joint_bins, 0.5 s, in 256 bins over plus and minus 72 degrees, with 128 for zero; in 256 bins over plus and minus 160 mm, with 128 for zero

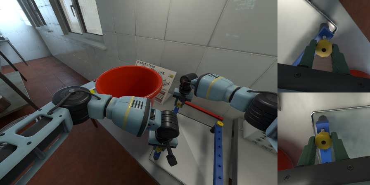R joints 106 31 -97 58 -89 78 53, 630 -285 123, 0 0 -100, -43 -90 0, 30. L joints 107 -3 -102 97 84 -79 95, 350 -97 124, 0 0 -100, 11 99 0, 30. Torso joints 443. Base. Head 0 40. Camera 178 0 616, 77 0 -64, 0 -100 0

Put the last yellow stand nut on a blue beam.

124 125 128 122 127 125 125 49 124 127 125 127 124 130 129 49 128 128 128 128 128 128
